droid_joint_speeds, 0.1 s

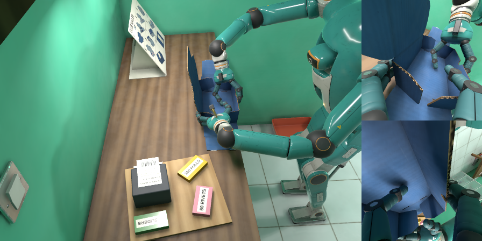R joints 81 38 -63 77 103 -70 -109, 502 10 33, -19 52 -84, -88 29 38, 60, tips 0 -37 144, 12 39 146, -12 40 147. L joints 54 38 -25 64 119 -67 26, 586 93 63, 12 -95 -27, -94 -20 29, 97, tips 0 57 146, 12 -56 147, -12 -59 146. Torso joints 452. Base. Camera 694 1060 907, 2 -73 -68, -100 3 -6

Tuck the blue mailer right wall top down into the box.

[0.00, 0.03, -0.01, 0.08, -0.05, 0.05, 0.10, 0.31, 0.000, 0.000, 0.000, 0.000, 0.000, 0.000, 0.000, 0.000, 0.000, -0.14, -0.06, 0.13, 0.02, 0.07, -0.05, -0.43, 0.24, 0.000, 0.000, 0.000, 0.000, 0.000, 0.000, 0.000, 0.000, 0.000, 0.000, 0.000, 0.000, 0.00]
